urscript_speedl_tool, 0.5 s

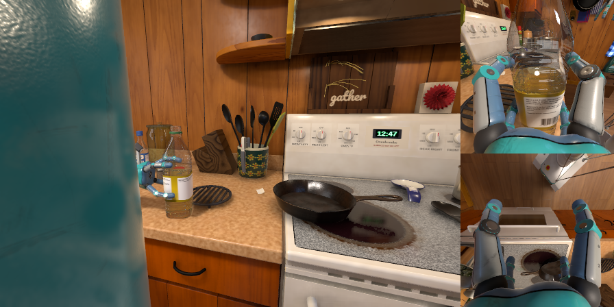R 282 35 102, 0 100 0, -50 0 87, 126, tips 0 -73 123, 72 0 123, 0 72 123, -72 0 123. L -169 182 545, 100 0 -5, -4 -71 -70, 101, tips 0 62 124, 53 0 124, 0 -53 124, -62 0 124. Camera 1228, 0 20 98, 100 0 0

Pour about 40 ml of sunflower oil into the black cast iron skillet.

speedl(in_tool([0.000, 0.000, 0.000, 0.00, 0.00, 0.00]), a=5) # right
rq_move(0) # right
set_thumb([0.000, 0.000, 0.000]) # right
set_index([0.000, 0.000, 0.000]) # right
set_middle([0.000, 0.000, 0.000]) # right
set_ring([0.000, 0.000, 0.000]) # right
speedl(in_tool([0.040, 0.034, 0.019, 0.00, 0.00, 0.00]), a=5) # left
rq_move(80) # left
set_thumb([0.000, 0.000, 0.000]) # left
set_index([0.000, 0.000, 0.000]) # left
set_middle([0.000, 0.000, 0.000]) # left
set_ring([0.000, 0.000, 0.000]) # left
